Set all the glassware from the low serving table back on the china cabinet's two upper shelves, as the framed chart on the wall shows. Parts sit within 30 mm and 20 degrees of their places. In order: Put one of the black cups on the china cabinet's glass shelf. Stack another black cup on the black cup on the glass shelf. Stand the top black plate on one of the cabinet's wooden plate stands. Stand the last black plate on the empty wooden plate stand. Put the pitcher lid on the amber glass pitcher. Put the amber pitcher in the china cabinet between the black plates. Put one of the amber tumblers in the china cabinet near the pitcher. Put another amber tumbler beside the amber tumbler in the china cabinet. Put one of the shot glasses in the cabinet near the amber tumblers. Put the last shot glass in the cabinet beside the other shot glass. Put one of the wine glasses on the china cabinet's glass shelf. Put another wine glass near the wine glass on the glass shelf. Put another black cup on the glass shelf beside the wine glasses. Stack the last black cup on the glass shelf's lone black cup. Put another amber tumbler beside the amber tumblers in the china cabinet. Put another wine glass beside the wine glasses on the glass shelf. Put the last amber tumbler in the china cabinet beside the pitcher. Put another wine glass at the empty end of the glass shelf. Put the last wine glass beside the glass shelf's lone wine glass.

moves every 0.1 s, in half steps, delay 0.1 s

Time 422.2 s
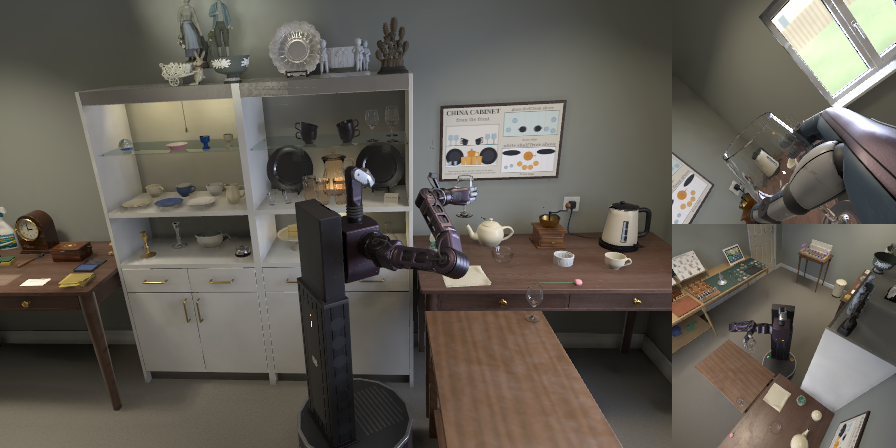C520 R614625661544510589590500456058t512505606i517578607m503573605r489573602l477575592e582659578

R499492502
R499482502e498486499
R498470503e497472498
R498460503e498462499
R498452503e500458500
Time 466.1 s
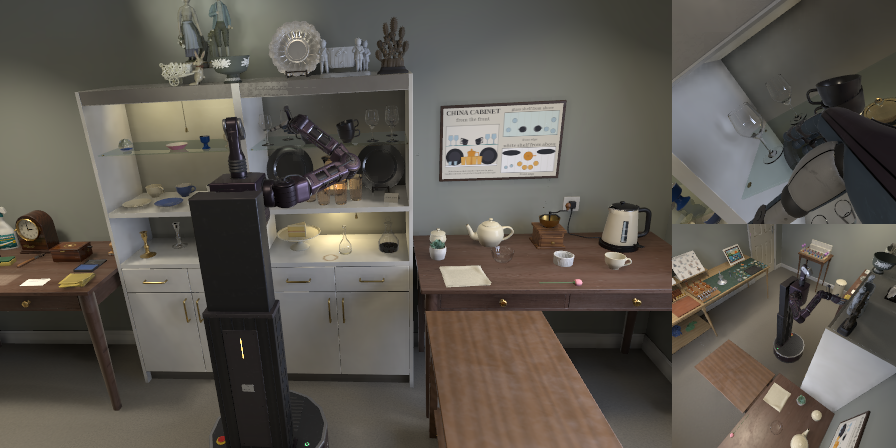C520 R434577775414528542544498590081t513491604i518587605m503588606r489588602l477586587e508610713

done
